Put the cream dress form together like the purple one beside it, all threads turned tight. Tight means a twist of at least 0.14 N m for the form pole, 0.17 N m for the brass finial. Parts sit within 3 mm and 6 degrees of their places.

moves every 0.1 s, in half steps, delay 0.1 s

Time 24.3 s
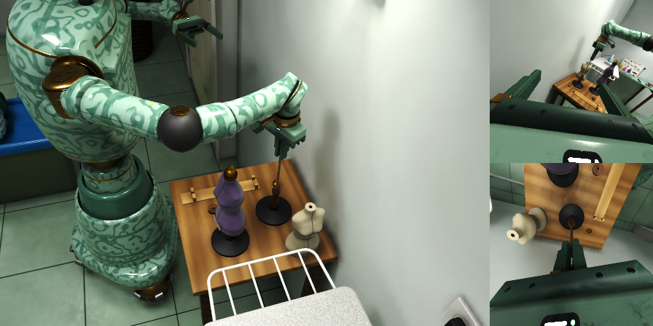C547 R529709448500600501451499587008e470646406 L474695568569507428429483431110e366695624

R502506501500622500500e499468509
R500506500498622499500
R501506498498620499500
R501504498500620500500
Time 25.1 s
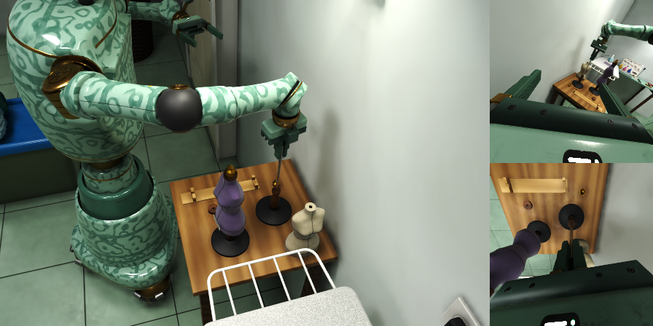C547 R529710449500600501596499530009e470636410 L474695568569507428429483431110e366695624

R500500496500524500500
R500498500
hold
hold
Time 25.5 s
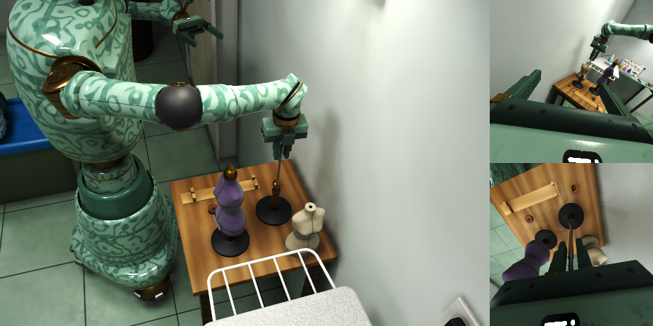C547 R529710448500600501598499519019e470635410 L474695568569507428429483431110e366695624

R500500500500500500500
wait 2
R499498502500450500500
R499500502500400500500
R498500499500380500500
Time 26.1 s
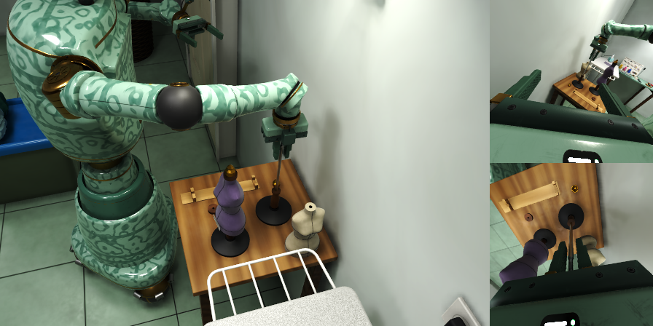C547 R529710448500600501595499532019e470636410 L474695568569507428429483431110e366695624

R498500499500380500500
R499500502500380500500
R501500503500380500500
R500498500500380500500
